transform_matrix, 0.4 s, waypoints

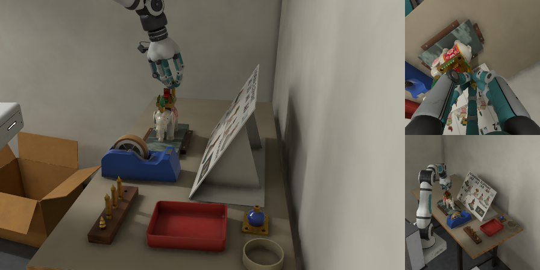R 596 368 201, 26 6 -96, 96 -11 25, 12, tips 0 -13 146, 13 -4 146, 8 11 147, -9 12 146, -13 -4 147. Camera 623 -812 547, 6 91 -41, 100 -6 1
matrix: 0.087 0.962 0.258 0.596 0.993 -0.106 0.060 0.368 0.085 0.250 -0.964 0.201; gripper: 0.012; thumb: 0.000 -0.013 0.146; index: 0.013 -0.004 0.146; middle: 0.008 0.011 0.147; ring: -0.009 0.012 0.146; little: -0.013 -0.004 0.147

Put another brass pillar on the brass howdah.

matrix: 0.087 0.962 0.258 0.596 0.992 -0.106 0.060 0.368 0.086 0.251 -0.964 0.201; gripper: 0.023; thumb: 0.000 -0.019 0.146; index: 0.018 -0.006 0.147; middle: 0.012 0.016 0.146; ring: -0.012 0.016 0.146; little: -0.019 -0.006 0.147
